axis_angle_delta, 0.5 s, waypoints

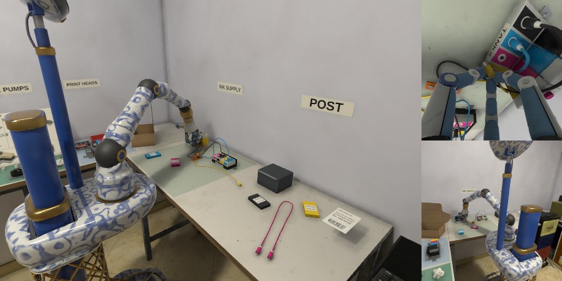R 625 275 58, 26 0 -97, 97 0 26, 10, tips 0 -21 147, 8 8 145, -6 3 144. Base. Camera -145 -893 602, 57 74 -36, 79 -61 0

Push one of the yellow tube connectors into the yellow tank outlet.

position: 0.2 -0.1 -1.2; gripper: 0.7; thumb: 0.0 0.0 0.0; index: -1.3 -0.4 -0.7; middle: 1.3 -0.1 -0.7
base: 0.0 0.0 0.0
